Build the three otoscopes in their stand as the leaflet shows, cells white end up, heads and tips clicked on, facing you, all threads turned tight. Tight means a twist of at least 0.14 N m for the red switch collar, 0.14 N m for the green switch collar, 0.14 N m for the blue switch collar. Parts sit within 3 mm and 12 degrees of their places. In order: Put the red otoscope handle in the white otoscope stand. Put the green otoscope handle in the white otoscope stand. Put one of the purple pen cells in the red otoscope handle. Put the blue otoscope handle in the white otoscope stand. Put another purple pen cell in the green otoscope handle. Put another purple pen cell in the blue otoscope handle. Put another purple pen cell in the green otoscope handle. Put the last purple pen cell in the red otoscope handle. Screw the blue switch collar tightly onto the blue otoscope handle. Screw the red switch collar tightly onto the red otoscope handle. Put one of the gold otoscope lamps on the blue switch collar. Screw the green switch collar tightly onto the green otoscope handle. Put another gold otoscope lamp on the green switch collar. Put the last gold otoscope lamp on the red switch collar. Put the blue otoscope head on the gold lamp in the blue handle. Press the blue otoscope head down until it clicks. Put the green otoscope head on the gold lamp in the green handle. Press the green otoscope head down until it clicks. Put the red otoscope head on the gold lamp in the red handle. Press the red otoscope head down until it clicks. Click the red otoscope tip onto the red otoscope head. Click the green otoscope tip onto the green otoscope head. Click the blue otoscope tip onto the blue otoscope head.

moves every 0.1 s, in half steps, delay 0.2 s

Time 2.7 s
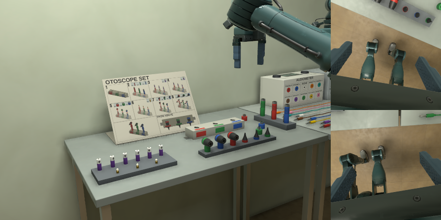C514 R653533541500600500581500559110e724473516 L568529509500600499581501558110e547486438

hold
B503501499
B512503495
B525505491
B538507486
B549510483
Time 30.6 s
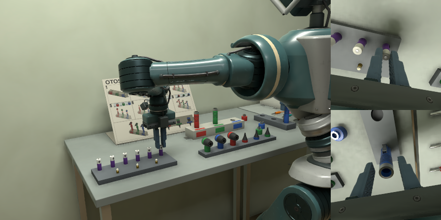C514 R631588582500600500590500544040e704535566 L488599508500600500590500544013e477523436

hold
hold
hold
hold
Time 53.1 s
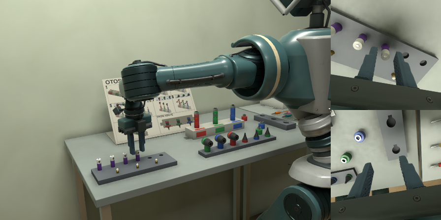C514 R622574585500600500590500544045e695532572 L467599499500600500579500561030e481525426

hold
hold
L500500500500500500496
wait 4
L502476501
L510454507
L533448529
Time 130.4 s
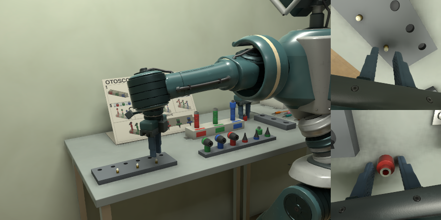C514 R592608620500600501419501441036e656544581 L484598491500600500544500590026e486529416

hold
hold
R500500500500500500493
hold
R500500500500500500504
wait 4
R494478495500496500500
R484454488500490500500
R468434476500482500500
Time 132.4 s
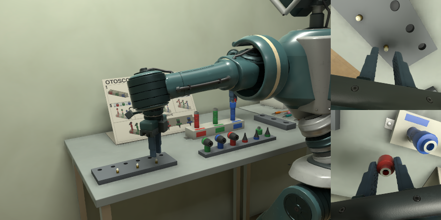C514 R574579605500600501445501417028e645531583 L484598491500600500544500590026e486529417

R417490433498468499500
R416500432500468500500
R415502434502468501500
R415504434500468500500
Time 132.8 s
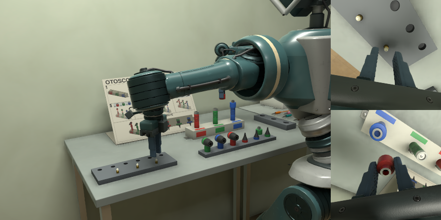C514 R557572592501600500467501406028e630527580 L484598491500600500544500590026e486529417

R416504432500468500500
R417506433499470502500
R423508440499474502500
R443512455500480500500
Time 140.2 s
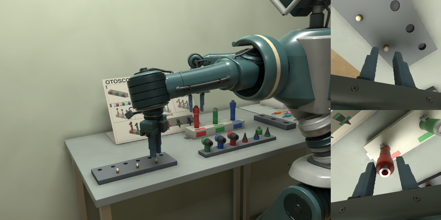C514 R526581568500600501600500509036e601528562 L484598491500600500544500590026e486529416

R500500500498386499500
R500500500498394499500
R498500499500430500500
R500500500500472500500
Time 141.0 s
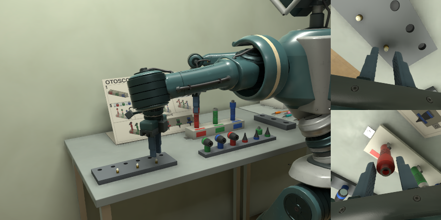C514 R527581568500600501523499597036e601527562 L484598491500600500544500590026e486529416

hold
R500500500500508500500
R500500500500546500493
R500500500502588501500
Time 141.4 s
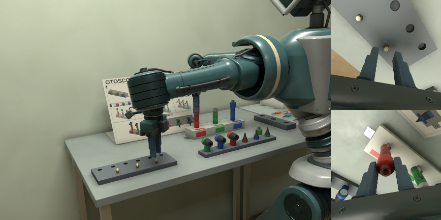C514 R527581568500600501524499597028e601527562 L484598491500600500544500590026e486529416

R500500500502610501504
R500500503502614501500e498510499
R500500503502616501500
R502500501502614501500
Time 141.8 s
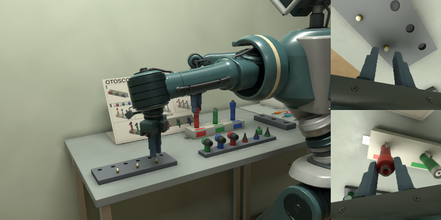C514 R526581568500600501569499572028e601527562 L484598491500600500544500590026e486529416

R502500501502614501500
R502500501502616501500
R502500501500616500500
R500500500500616500500
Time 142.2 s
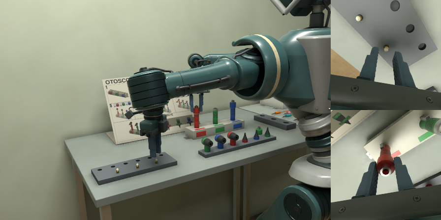C514 R526581568500600500600500498028e601528562 L484598491500600500544500590026e486528417

R500500500500616500500
R500500500503614500500
R500500500503614500500
R500500500502614501500
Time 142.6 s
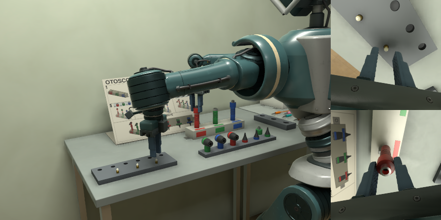C514 R526581568500600500565500424028e601529562 L484598491500600500544500590026e486528417

R500500500502614501500
R500500503502614501500
R500500503503616500500
R500500503503616500500
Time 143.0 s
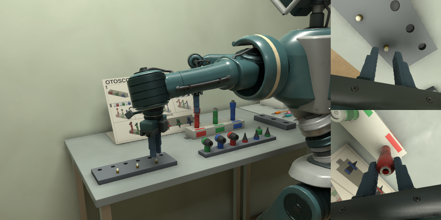C514 R526581568500600500488500401028e601529562 L484598491500600500544500590026e486528417

R500502500503616500500
R502502501503614500500
R502500501503614500500e500512497
R502502501503616500500
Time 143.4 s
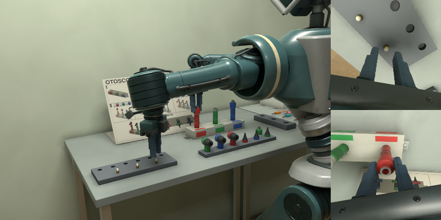C514 R526581568500600500418500443028e601530561 L484598491500600500544500590026e486528417

R501502498502616501500
R501500498500614500500
R500500500500616500500
R500502500500616500500
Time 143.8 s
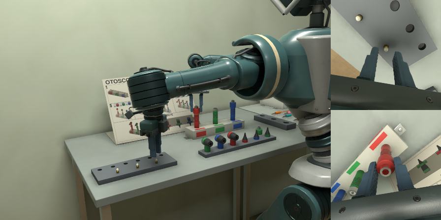C514 R526581568500600501401500511028e601532561 L484598491500600500544500590026e485528417

R500500500502616501500
R500500500502608501500
R500500500502568501500
hold
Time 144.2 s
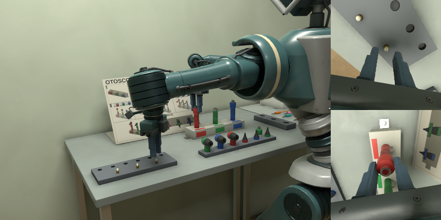C514 R527582568500600501451500587028e601533561 L484598491500600500544500590026e486528417

R499500502500504500500
hold
hold
R500500500502500501510
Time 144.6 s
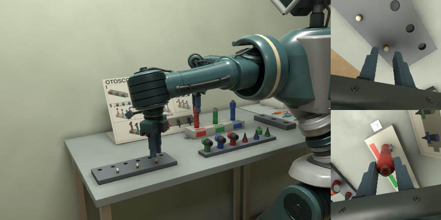C514 R527582568500600500479500598028e601533561 L484598491500600500544500590026e486528417

R500500500502500501508
hold
hold
R500500500500492500500
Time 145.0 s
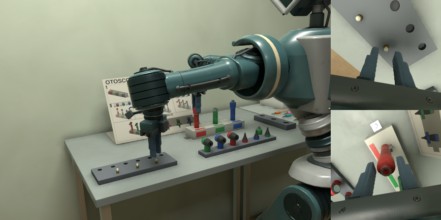C514 R527581568500600501479500598037e601533561 L484598491500600500544500590026e485528417

R500500500500454500500
R500500500498412499500
R500500500500390497500
R498500499500386497500
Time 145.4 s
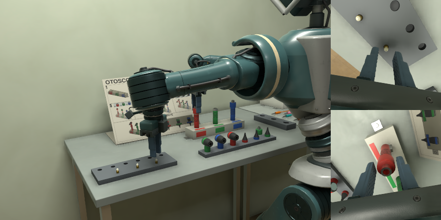C514 R527582568500600501466499594036e601533561 L484598491500600500544500590026e485528417

R500500500498386499500
R500500500498386499500
R500500500500386500500
R500500500500386500500
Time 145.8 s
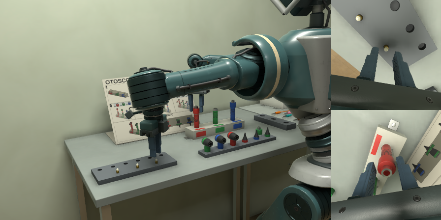C514 R526582568501600501409500541036e601531561 L484598491500600500544500590026e486528417

R500500500498386499500
R500500500498384499500
R500500500498386499500
R500500500498386499500
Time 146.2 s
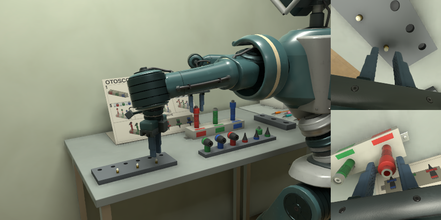C514 R527582568500600501408501460036e601530562 L484598491500600500544500590026e486528417

R500500500498386499500
R500500500500386500500
R500500500500384500500
R500500500498384499500e498504499
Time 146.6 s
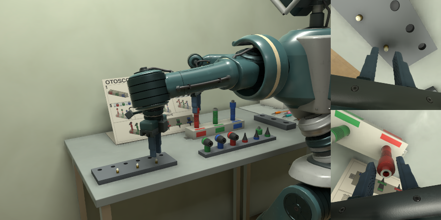C514 R527582568501600500468500405036e601529562 L484598491500600500544500590026e486528417

R500500500498386499500
R500500500498386499500
R499500502500384500500
R500500500500384500500
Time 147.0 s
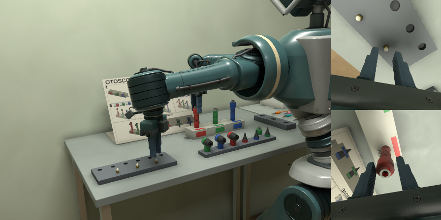C514 R527582568500600500539500408036e601529562 L484598491500600500544500590026e486529417

R500500500500386497500
R500500500500386497500
R500500500498386499500
R500500500498386499500
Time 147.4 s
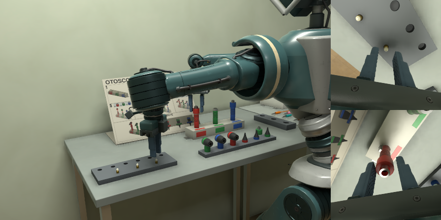C514 R526582568500600501597500477036e601528562 L484598491500600500544500590026e486529416

R502500501498386499500
R500500500498384499500
R500500500500384500500
R500500500500394500500
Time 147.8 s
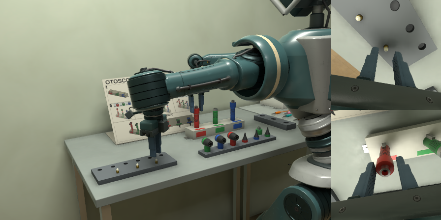C514 R527582568500600500583499556036e601527562 L484598491500600500544500590026e486529416

R500500500500432500500
hold
R500500500501496498500
R500500500501500498487
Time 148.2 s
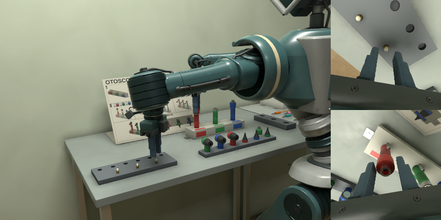C514 R527582568500600501527499596036e601527562 L484598491500600500544500590026e486529416

R500500500500500500500
hold
hold
R500500500500508500500
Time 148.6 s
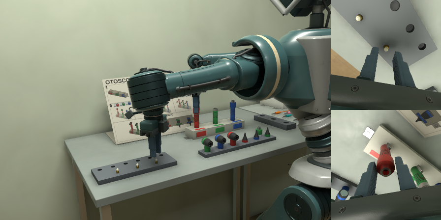C514 R526582568500600501525499597029e601527562 L484598491500600500544500590026e486529416

R500500500500546500493
R500500500500588500500
R500500500502610501500
R500500500502616501500
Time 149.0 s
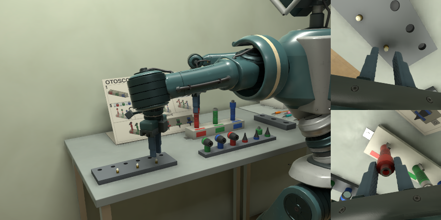C514 R527582568500600501537499593028e601527562 L484598491500600500544500590026e486529416

R500500500502616501500e503510500
R500500503502614501500
R500500503502614501500
R502500501502614501500
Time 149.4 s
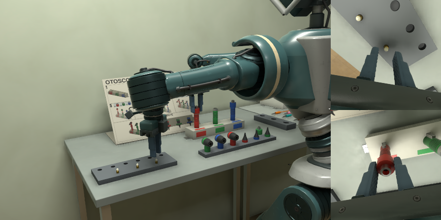C514 R526582568501600500589499546028e601528562 L484598491500600500544500590026e486529416

R500500500502616501500
R500500500502616501500
R500500500502616501500
R500500500502614501500
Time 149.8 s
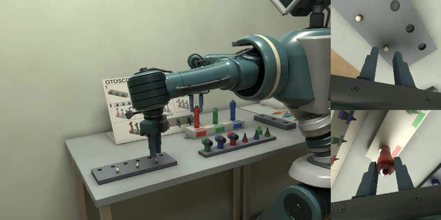C514 R526582568500600500594500466028e601529562 L484598491500600500544500590026e486529417

R500500503502614501500
R500502503503614500500
R500502503503616500500
R499502502504616501500
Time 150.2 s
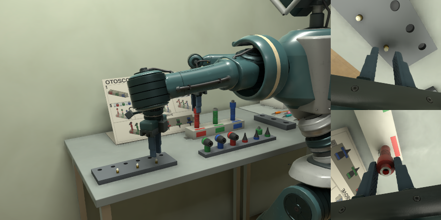C514 R526582568500600500538500407028e601529562 L484598491500600500544500590026e486529417

R500502503504616501500
R502500501503614500500
R502500501503616500500
R502502501503614500504e500512497
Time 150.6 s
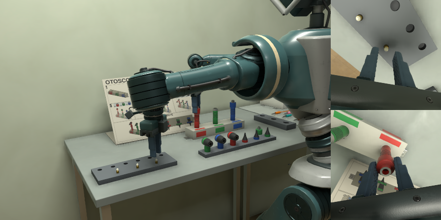C514 R526582568500600500457500410028e601529562 L484598491500600500544500590026e486529417

R502502501503614500500
R502500501501614498500
R502500501500616500500
R501500498500616500500
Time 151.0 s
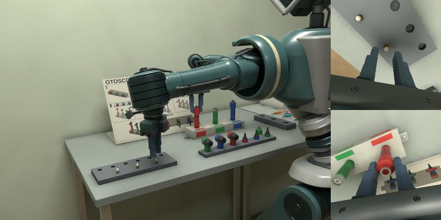C514 R526582568500600501402500481028e601531562 L484598491500600500544500590026e486528417

R501500498500616500500
R501500498501614498500
R500500500500616500500
R500500500502606501500
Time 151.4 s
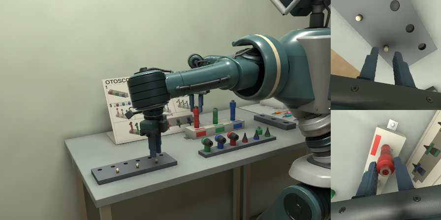C514 R526582568500600500414500552028e601532561 L484598491500600500544500590026e486529417

R500500500502568501500
R500500500500526500500
R499500502500506500500
hold
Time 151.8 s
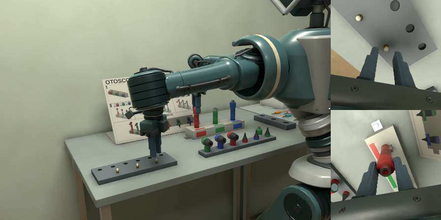C514 R527582568500600501478500598028e601533561 L484598491500600500544500590026e486528417

hold
R500500500502498501510
R500500500502498501508
hold
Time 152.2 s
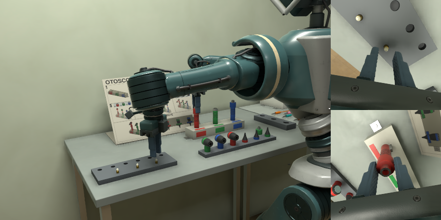C514 R527582568500600500481500598028e601533561 L484598491500600500544500590026e486528417

hold
R500500500500494500500
R500500500500454500500
R500500500500412497500
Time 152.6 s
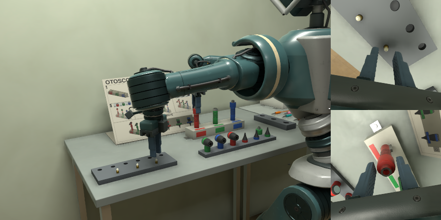C514 R527582568500600501480499598036e601533561 L484598491500600500544500590026e486528417

R500500500500390497500
R500500500498386499500
R500500500498384499500
R500500500498384499500
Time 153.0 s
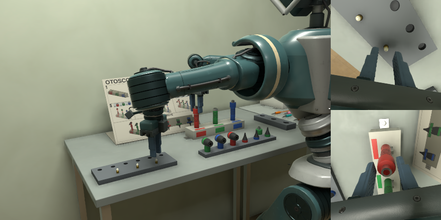C514 R527582568501600501442500581036e601532561 L484598491500600500544500590026e486528417

R498500499500384500500
R500500500500384500500
R500500500498384499500
R500500500500386497500
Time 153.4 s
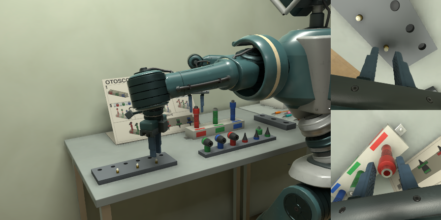C514 R526582568500600501400500501036e601531561 L484598491500600500544500590026e486528417

R500500500498386499500
R500500500498386499500
R502500501500384500500
R500500500500384500500e499502502
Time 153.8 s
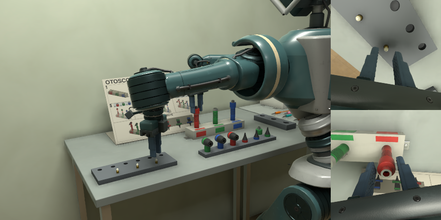C514 R526582568501600501432501427036e601529561 L484598491500600500544500590026e486528417

R500500500498386499500
R500502500498386499500
R500500500498384499500
R500500500498384499500
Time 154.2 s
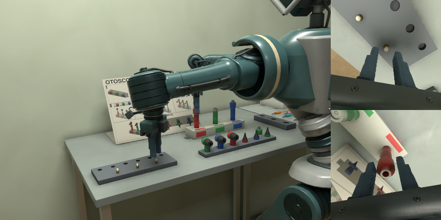C514 R527582568500600501508500400036e601529562 L484598491500600500544500590026e486529417

R500500500500384500500
R500500500500386500500
R500500500500386497500
R500500500500386497500
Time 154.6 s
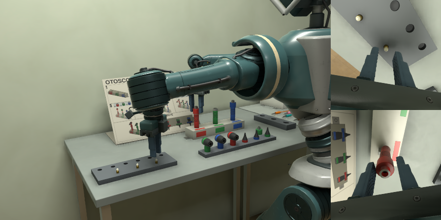C514 R526582568500600501580500440036e601528562 L484598491500600500544500590026e486529417

R500500500498386499500
R500500500498384499500
R500500500498384499500
R500500500498384499500
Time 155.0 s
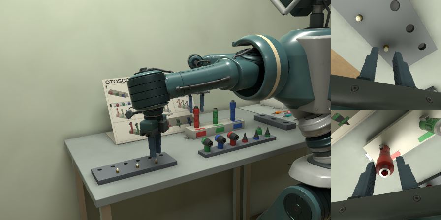C514 R527582568500600501598499518036e601528562 L484598491500600500544500590026e486529417

R500500500498384499500
R500500500500394500500
R500500500500432500500
hold
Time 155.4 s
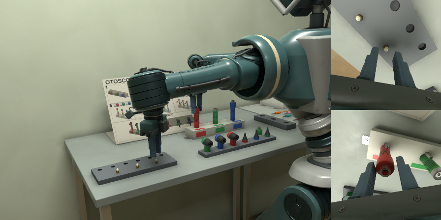C514 R527582568500600500552500585036e601527562 L484598491500600500544500590026e486529417

hold
R500500500500500500487
hold
hold
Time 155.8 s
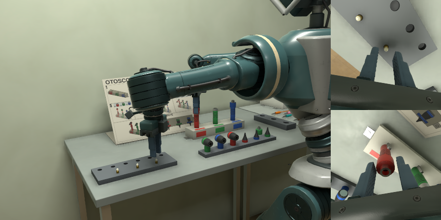C514 R527582568500600501524499597036e601527562 L484598491500600500544500590026e486529417

hold
R500500500500508500500
R500500500500546500493
R500500500502588501500
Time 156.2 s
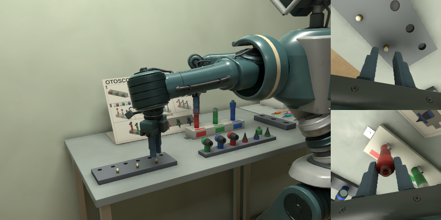C514 R527582568500600501524499597028e601527562 L484598491500600500544500590026e486529417

R500500500502610501500e500506500
R499500502502616501500
R500500503502616501500
R500500503502614501500
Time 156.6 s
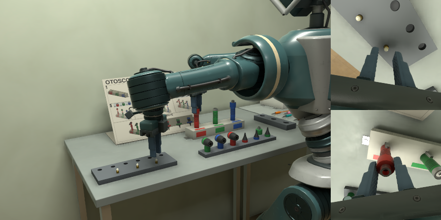C514 R527582568500600501570500572028e601527562 L484598491500600500544500590026e486529416

R500500503502614501500
R502500501502614501500
R500500500502616501500
R500500500502616501500
